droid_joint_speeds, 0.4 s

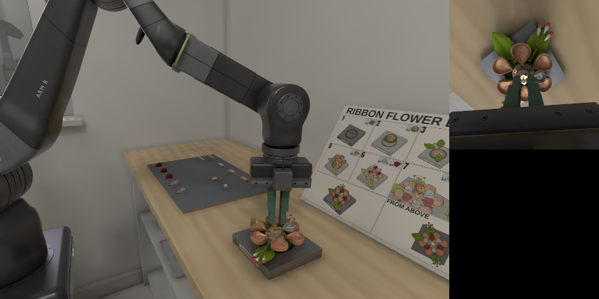R joints 19 42 76 0 61 -78, 558 -235 74, 0 0 -100, 86 -50 0, 10. Torso joints 384. Base. Camera 247 -601 346, 45 85 -27, 88 -47 -1

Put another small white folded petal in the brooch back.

[-0.36, -0.24, 0.38, 0.00, -0.15, 0.82, 0.73, 0.001, 0.000, 0.000, 0.000]
